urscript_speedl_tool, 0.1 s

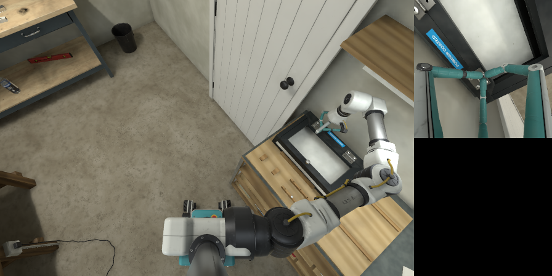R 613 1004 479, -2 100 0, -89 -2 46, 6, tips 0 -7 166, 9 5 167, -8 5 167. Base. Camera 1951, -1 92 40, 100 1 0

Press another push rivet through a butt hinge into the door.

speedl(in_tool([-0.009, -0.003, 0.031, 0.00, 0.00, 0.00]), a=5)
rq_move(237)
set_thumb([0.000, -0.029, 0.019])
set_index([0.018, 0.013, 0.019])
set_middle([-0.010, 0.010, 0.030])
set_base([0.000, 0.000, 0.00])
